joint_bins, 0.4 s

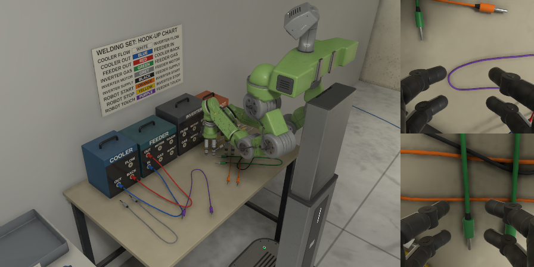R joints -19 -18 46 69 138 122 29, 429 -77 50, 0 0 -100, -62 78 0, 37, tips 19 -26 147, 18 27 146, -18 27 146, -18 -27 146. L joints -13 -41 85 63 53 -138 16, 406 122 170, -1 0 -100, -64 76 1, 44, tips 18 30 147, 18 -30 146, -18 -30 146, -18 30 147. Torso joints 838. Base. Camera -576 1285 1227, 57 -63 -53, -74 -67 1

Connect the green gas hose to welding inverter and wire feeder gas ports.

125 142 108 118 142 102 144 44 128 134 126 128 121 126 128 120 126 128 136 126 128 127 128 129 128 128 128 88 128 128 128 128 128 128 128 128 128 128 128 128 128 128 128 128
